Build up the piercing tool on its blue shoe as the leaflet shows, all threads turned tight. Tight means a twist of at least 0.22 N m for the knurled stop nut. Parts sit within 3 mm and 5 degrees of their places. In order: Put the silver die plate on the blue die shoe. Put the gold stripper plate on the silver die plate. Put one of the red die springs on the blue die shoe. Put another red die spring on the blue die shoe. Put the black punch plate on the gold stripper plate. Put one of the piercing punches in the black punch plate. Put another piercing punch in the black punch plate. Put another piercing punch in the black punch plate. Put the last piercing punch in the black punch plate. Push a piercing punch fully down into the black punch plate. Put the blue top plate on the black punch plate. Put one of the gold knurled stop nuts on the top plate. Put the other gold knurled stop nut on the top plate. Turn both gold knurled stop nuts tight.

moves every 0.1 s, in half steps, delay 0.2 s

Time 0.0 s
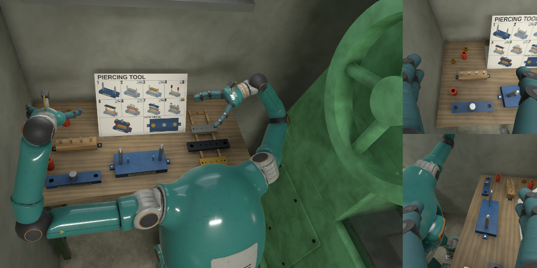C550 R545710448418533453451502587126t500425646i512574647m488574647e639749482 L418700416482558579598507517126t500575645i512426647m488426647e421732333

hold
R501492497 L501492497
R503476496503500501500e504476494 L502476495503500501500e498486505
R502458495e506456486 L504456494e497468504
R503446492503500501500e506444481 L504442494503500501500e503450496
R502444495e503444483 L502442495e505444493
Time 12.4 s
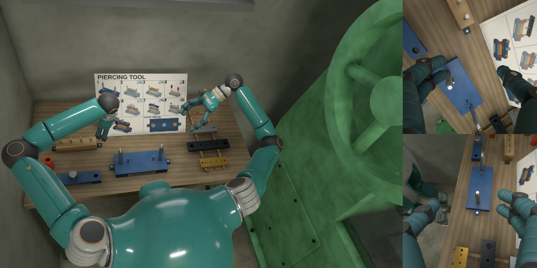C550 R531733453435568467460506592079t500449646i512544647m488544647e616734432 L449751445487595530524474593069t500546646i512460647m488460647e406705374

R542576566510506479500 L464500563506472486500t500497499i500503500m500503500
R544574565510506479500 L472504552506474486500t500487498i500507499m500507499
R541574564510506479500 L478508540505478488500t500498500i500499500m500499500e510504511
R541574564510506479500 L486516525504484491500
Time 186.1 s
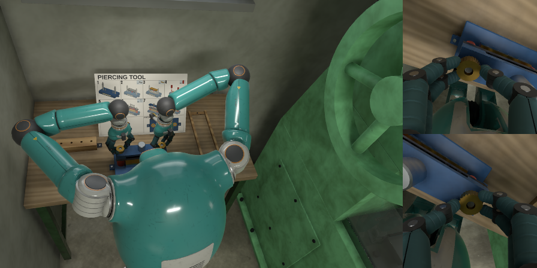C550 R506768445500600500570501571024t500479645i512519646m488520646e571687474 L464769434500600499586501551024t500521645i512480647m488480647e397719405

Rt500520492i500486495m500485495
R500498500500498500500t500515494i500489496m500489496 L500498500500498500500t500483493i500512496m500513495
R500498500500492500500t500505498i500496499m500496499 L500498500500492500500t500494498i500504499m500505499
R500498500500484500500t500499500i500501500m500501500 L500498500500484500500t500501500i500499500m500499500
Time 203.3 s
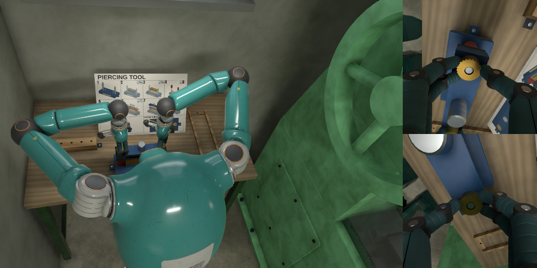C550 R506768444499600500514501599024t500479645i512519646m488521646e572691476 L464770434500600500462500593024t500521645i512480647m488480646e396719404

L502500499500528500500
Ri500490497
hold
hold
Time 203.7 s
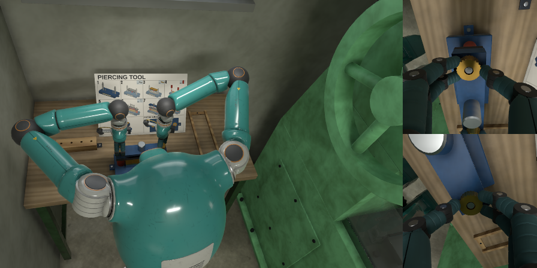C550 R506768444499600500514501599024t500479645i512519646m488521646e572691476 L464770434500600499487500599024t500521645i512480647m488480646e397719404

L500498500500520500500
L500498500500540500500
L502498499500546500500
L502498499502546499500
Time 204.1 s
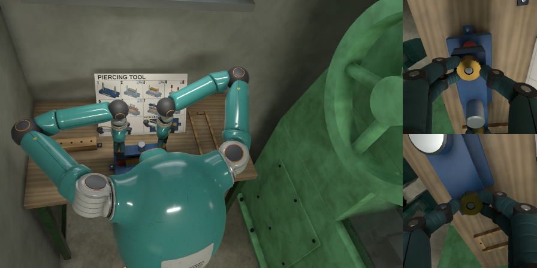C550 R506768444499600500514501599024t500479645i512519646m488521646e572691476 L464770434500600499497501600024t500521645i512480647m488480646e397719404

L500498500502548499500
L500498500500548500500
L502498499501546502500e501492502
L502498499501544502500
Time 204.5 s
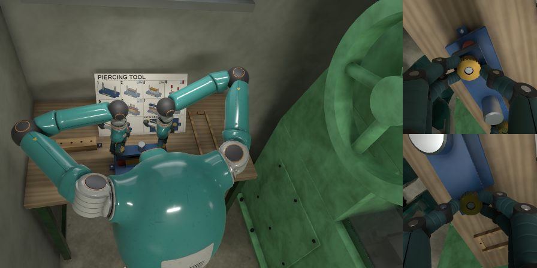C550 R506768444499600500514501599024t500479645i512519646m488521646e572691476 L464770434500600500531500595024t500521645i512480647m488481646e397720404

L500498500500530500500
hold
hold
hold
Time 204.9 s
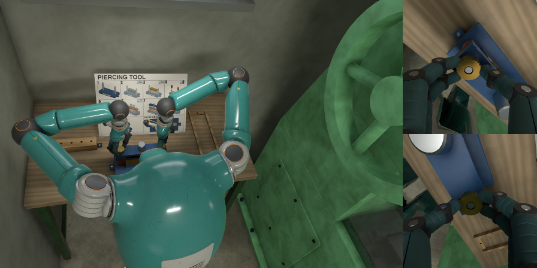C550 R506768444499600500514501599024t500479645i512519646m488521646e572691476 L464770434500600500553500585024t500521645i512479647m488481646e397719405

R503498501t500511497i500495499m500490497 Lt500489496i500510497m500507497
Rt500501500i500499500m500499500 Lt500501500i500501500m500501500
Rt500499500i500501500m500501500 L500496500t500502500i500499500m500499500
R502496499t500498500i500503500m500503500 L501494502t500502500i500497500m500497500
R500484500t500497500i500504500m500504500 L501482502t500503500i500496500m500496500
R500468500t500492500i500509500m500508500 L500468500t500507500i500492500m500492500
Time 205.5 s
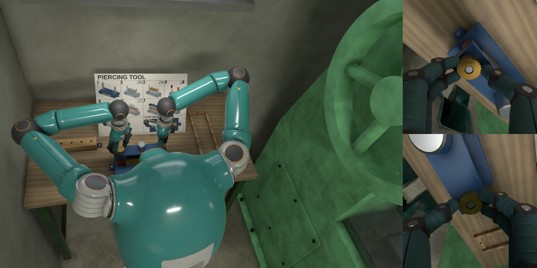C550 R506768445499600500514500599028t500477645i512520646m488522647e572690475 L464769434500600500554500584028t500524646i512478647m488479647e397719404

R502456504503500501500t500484500i500517500m500515500 L500454500504504503500t500515500i500485500m500484500
R505450509505500502500t500482500i500519500m500517500e520466486 L504442503508508507500t500518500i500483499m500481500
R516452532507500505500e544470485 L511430512513516513500e523430520
R529456557511500508500 L517420525519524520500m500492500e535410525
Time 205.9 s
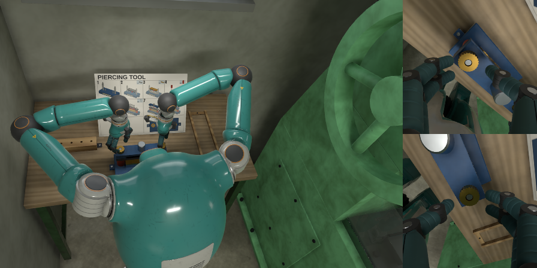C550 R506760445499600501515499599049t500466646i512532647m488533647e573687474 L464761434498600502556499583049t500534646i512467647m488468647e397715405

R540468574511500508500 L522422534521526523500i500497500e544412525
R541476582513500509500 L520430535522524525500e547412517
R538488579513500509500 L513468525517520521500e536444513
R532496569513500507500 L507504514512514514500
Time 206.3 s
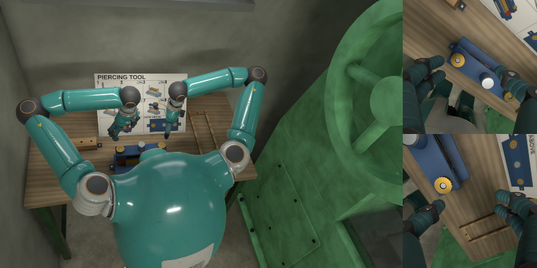C550 R513752458493599508515493599069t500456646i512542646m488542647e586683470 L468745440485597517569498572069t500544646i512457646m488457647e404698409

R521510546510500506500 L501512506506508508500
R508520521
R503518505503500501500 L500500500
hold
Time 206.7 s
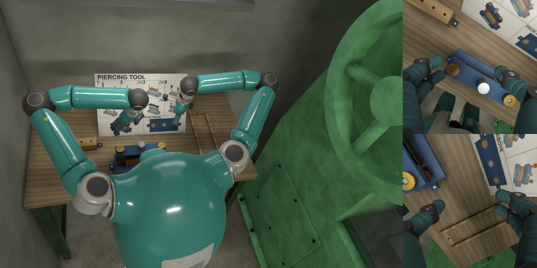C550 R519752471488598516515486598069t500456645i512543646m488543647e599685467 L469744443478594526576500565070t500544646i512457647m488457647e409691412

hold
hold
hold
hold
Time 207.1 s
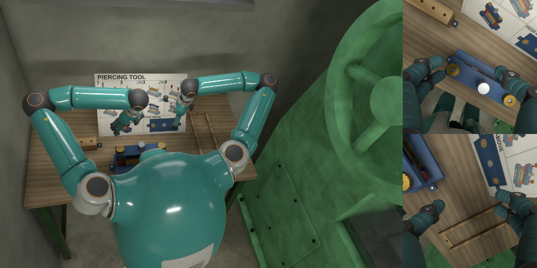C550 R519754471488598517516485598069t500456645i512543646m488543647e600687468 L469744443478594526576500565070t500544646i512457647m488457647e409691412

hold
hold
hold
hold
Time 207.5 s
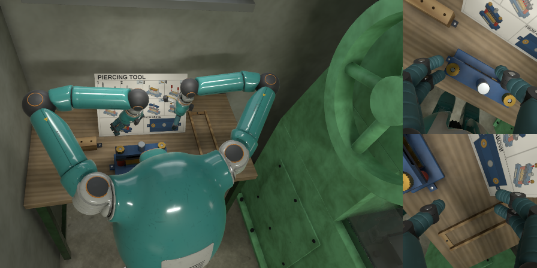C550 R519754471488598517516485598069t500456645i512543646m488543647e600687468 L469744443478594526576500565070t500544646i512457647m488457647e409691412

hold
hold
hold
hold
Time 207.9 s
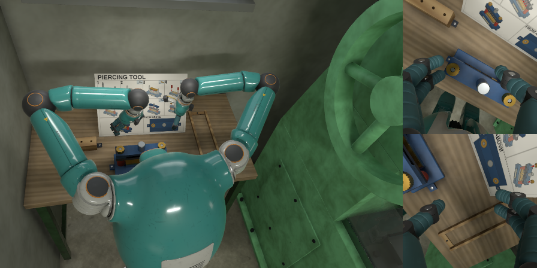C550 R519754471488598517516485598069t500456645i512543646m488543647e600687468 L469744443478594526576500565070t500544646i512457647m488457647e409691412

done
